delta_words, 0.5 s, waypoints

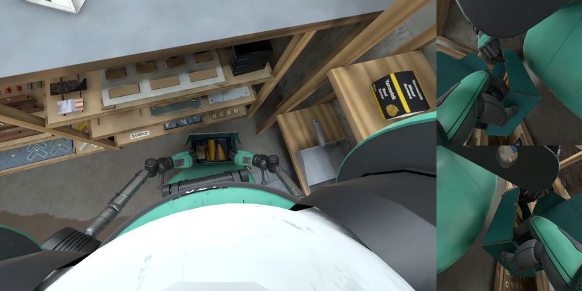R 141 785 92, -18 91 37, -98 -17 -6, 5, tips 15 34 123, 20 53 125, 3 55 126, -13 57 120, -28 54 109. L -91 778 82, 23 89 39, -97 24 2, 5, tips 15 -35 124, 21 -55 123, 4 -54 126, -13 -55 122, -27 -55 109. Base. Head -12 62. Camera 1112, 6 98 19, 100 -6 0

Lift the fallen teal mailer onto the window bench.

R left 6 up 11 away 16 tipnear 1 tipleft 1 close 5t502525490i499490496m500496499r501495498l502498499 L left 6 up 12 away 16 tipright 1 close 4t502476491i499505497m501509495r502509496l500500500 B500500500
